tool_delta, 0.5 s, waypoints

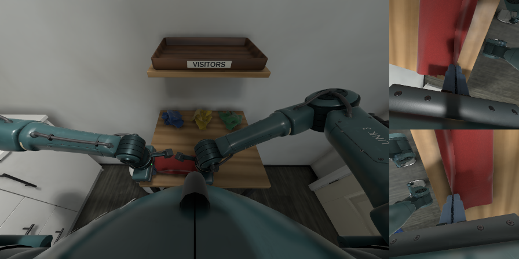R 34 501 216, 0 99 17, 1 -17 99, 2. L -164 492 221, 1 99 15, 1 15 -99, 2. Base. Head 0 48. Camera 536, 0 74 67, 100 0 0

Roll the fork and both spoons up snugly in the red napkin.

R500496506503500500501 L500504507497500500501 B500500500 E501500
